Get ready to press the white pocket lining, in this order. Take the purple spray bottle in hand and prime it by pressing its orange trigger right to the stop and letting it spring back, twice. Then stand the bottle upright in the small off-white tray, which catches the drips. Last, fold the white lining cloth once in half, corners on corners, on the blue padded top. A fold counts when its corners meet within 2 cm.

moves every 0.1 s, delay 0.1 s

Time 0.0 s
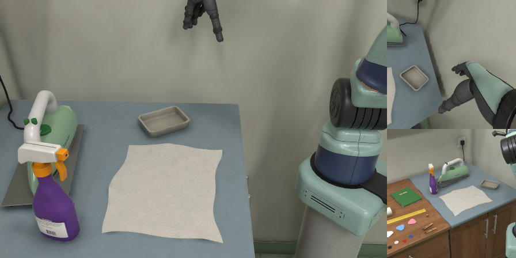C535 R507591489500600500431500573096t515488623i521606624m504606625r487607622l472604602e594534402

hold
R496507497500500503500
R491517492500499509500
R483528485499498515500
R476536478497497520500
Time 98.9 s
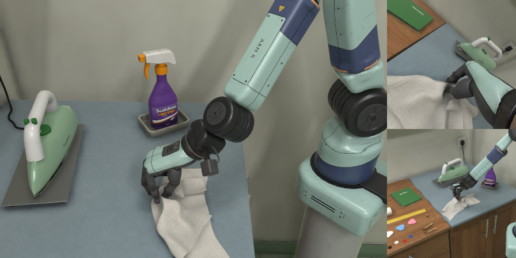C535 R483650403487599501401487505000t515537625i525549625m507552626r490543556l478542551e565529442

R495501500t500479500i500522500m501519500r500499506l500498505
R493500500t500476501i500523499m500519501r500499503l500499504
R493499500t500487500i499513499m500513500r500500502l500500502
R493498501m500507500r500500502l501500502
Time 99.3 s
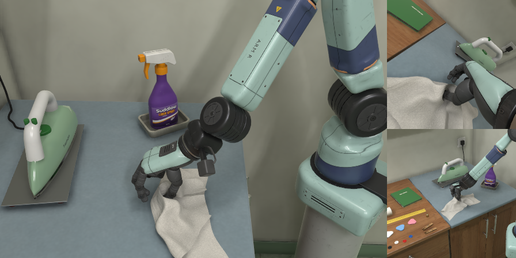C535 R481650403487599501401487505041t515518624i524575625m506573625r490541563l478539557e564530442

R493496501r500500502
R494493501r500500502l500500502
R495490500
R498484500499502498500r500499501l500500501
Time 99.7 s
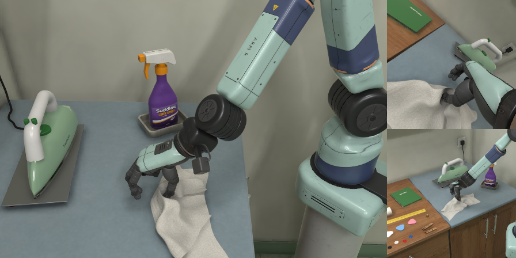C535 R479649404487599501401487505044t515517624i524576625m506576625r490541565l478540558e564530443

R503479501498505495500
R513475504497509491500
R524476506496513488500
R534480508495515485500
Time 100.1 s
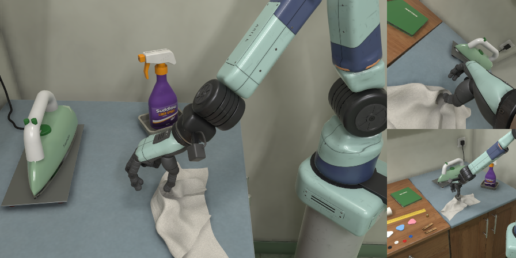C535 R481642404493600500401493512044t515517624i524576625m506576625r490540566l478540559e569528444

R541486509495515484500
R545492511495515483500
R548497512495515484500
R548501513495516484500
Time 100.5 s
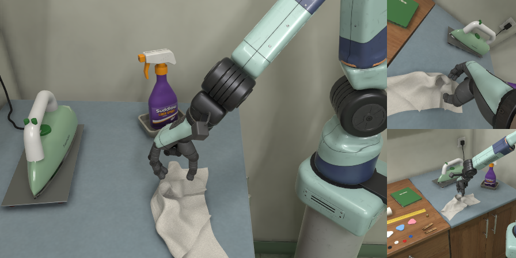C535 R496637408511599493405512530044t515517624i524576625m506576625r490540566l478540559e582525447

R547506513495516484500
R543513512495516484500
R537519510495515485500
R527524508496512487500
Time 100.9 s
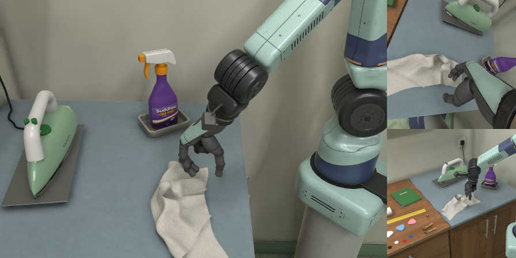C535 R511640411526595484416530545044t515517624i524576625m506576625r490540566l478540559e588524447

R516524505497509491500
R507518503
hold
R500504500
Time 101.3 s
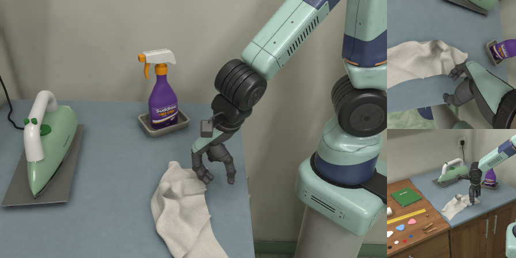C535 R515646413531593480422537550044t515517624i524576625m506576625r490540566l478540559e585524447

hold
hold
R500500500
R499503501
R498509503
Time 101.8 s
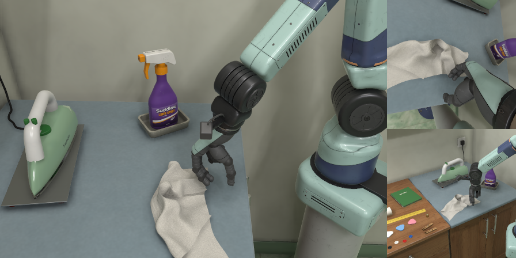C535 R515647413532593480422538550044t515517624i524576625m506576625r490540566l478540559e583524447

R498515504
R498516503
R499514501
R500509500
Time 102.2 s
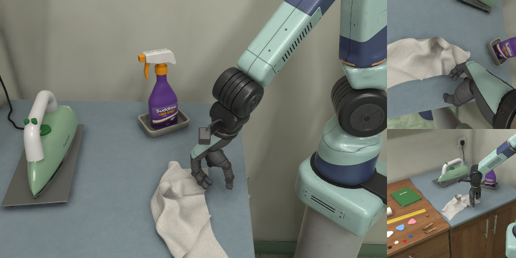C535 R515652414532593480422538550044t515517624i524576625m506576625r490540566l478540559e579525448

hold
R501503500500500499500
R503502500
R506501500i501502501
R510501500
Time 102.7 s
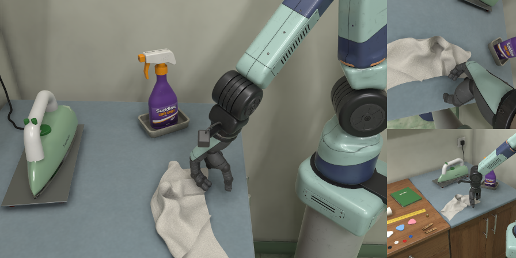C535 R514652414531593480422537550043t515517624i523575625m506576625r490540566l478540559e578525448

R513501501i500503501
R515502502i500502501
R515502502
R513502502
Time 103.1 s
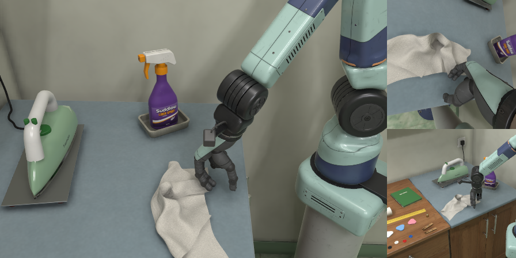C535 R518652414531593480422537550044t515517624i524576626m506576625r490540566l478540559e582525447

hold
Ri499502500
hold
hold
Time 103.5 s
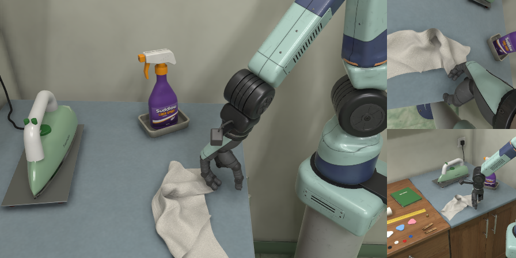C535 R520652414531593480422537550044t515517624i524576626m506576625r490540566l478540559e584524447

hold
R504502503
R508501508
R512501514
R513501520
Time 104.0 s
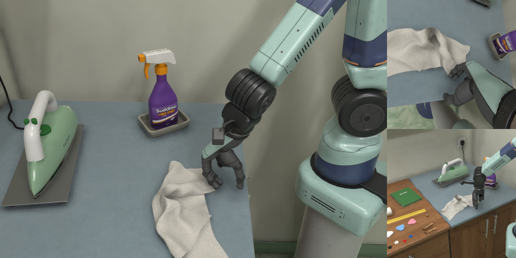C535 R522652416532593480422538550044t515517624i524576625m506576625r490540566l478540559e586524447

R511501524
R509501527
R506501529
R504501529
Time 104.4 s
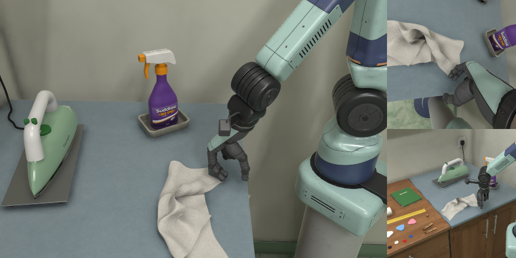C535 R525652424532593480422538550044t515517624i524575625m506576625r490540566l478540559e592524447

R502501528
R500501525
R500501518i500503500
R500500511i500504500
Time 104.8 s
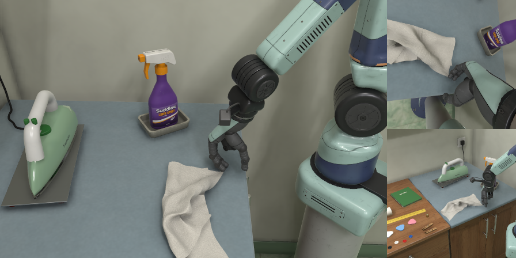C535 R525652432532593479422538550044t515517624i523575625m506576625r490540566l478540559e595523447

R500500505
hold
hold
Ri500504501
R500498500
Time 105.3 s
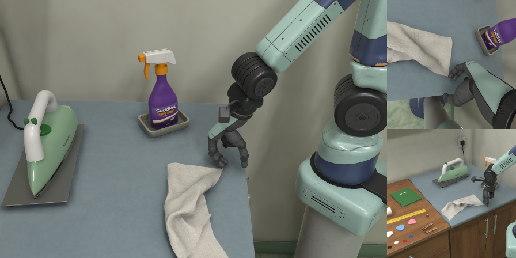C535 R525652433532593480422538550044t515517624i523576625m506576625r490540566l478540559e595523447

R500489499
R499480495500499500500
R497479480501497501500i500499500
R495483464501495502500i500497499
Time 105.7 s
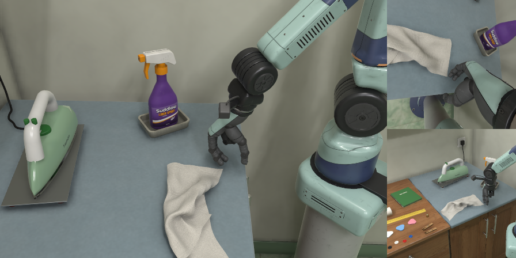C535 R525647432532593480422538550046t515517624i523579626m506576625r490540566l478540559e599523445

R493490450501493503500
R492495444501492503500
R491499441501492503500
R491501441501492503500
